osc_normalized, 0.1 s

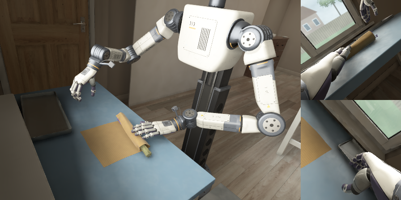R 571 -248 101, -1 0 -100, 97 24 -1, 62, tips 15 8 124, 21 85 125, 4 85 125, -13 86 121, -28 88 109. L 398 44 -26, 47 -24 -85, -83 22 -52, 29, tips 56 -104 74, 26 -143 97, 4 -153 102, -18 -145 97, -40 -122 85. Base. Camera 895 590 556, -59 -67 -45, -78 61 11

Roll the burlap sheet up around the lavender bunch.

[0.000, 0.000, 0.000, 0.000, 0.000, 0.000, -0.29, 0.000, 0.000, 0.000, 0.000, 0.000, 0.000, 0.000, 0.000, 0.000, 0.000, 0.000, 0.000, 0.000, 0.000, 0.000, 0.000, 0.000, 0.000, 0.000, 0.000, 0.000, 0.41, 0.000, 0.000, 0.000, 0.000, 0.000, 0.000, 0.000, 0.000, 0.000, 0.000, 0.000, 0.000, 0.000, 0.000, 0.000, 0.000, 0.000, 0.000]
